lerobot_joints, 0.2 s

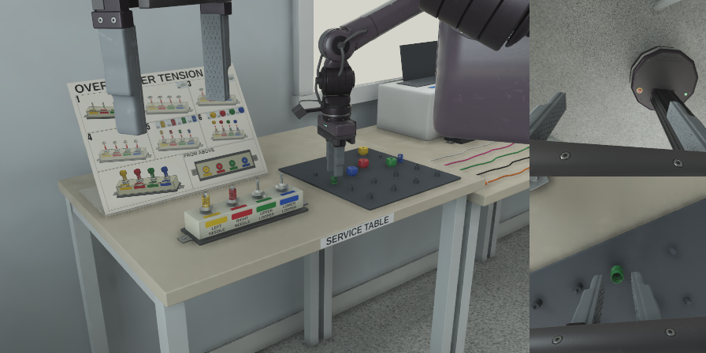R joints 95 71 -122 102 -63 -4 78, 411 -383 894, 0 0 -100, 67 -74 0, 29. L joints 28 138 -10 131 -77 47 119, 286 392 1221, 0 0 -100, 0 -100 0, 110. Torso joints 808. Base. Camera 37 742 1308, 42 -84 -34, -90 -43 -3
{"right_j1.pos": 95.2, "right_j2.pos": 70.9, "right_j3.pos": -121.9, "right_j4.pos": 102.1, "right_j5.pos": -63.1, "right_j6.pos": -4.0, "right_j7.pos": 77.6, "right_grip.pos": 26, "left_j1.pos": 28.1, "left_j2.pos": 137.5, "left_j3.pos": -10.3, "left_j4.pos": 130.6, "left_j5.pos": -77.1, "left_j6.pos": 46.6, "left_j7.pos": 119.5, "left_grip.pos": 100, "t1.pos": 807.7, "forward.pos": 0.0, "left.pos": 0.0, "turn_left.pos": 0.0}

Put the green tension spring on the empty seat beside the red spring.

{"right_j1.pos": 95.1, "right_j2.pos": 70.8, "right_j3.pos": -121.8, "right_j4.pos": 102.1, "right_j5.pos": -63.1, "right_j6.pos": -4.0, "right_j7.pos": 77.7, "right_grip.pos": 26, "left_j1.pos": 28.1, "left_j2.pos": 137.5, "left_j3.pos": -10.3, "left_j4.pos": 130.6, "left_j5.pos": -77.1, "left_j6.pos": 46.6, "left_j7.pos": 119.5, "left_grip.pos": 100, "t1.pos": 807.7, "forward.pos": 0.1, "left.pos": 0.0, "turn_left.pos": 0.0}
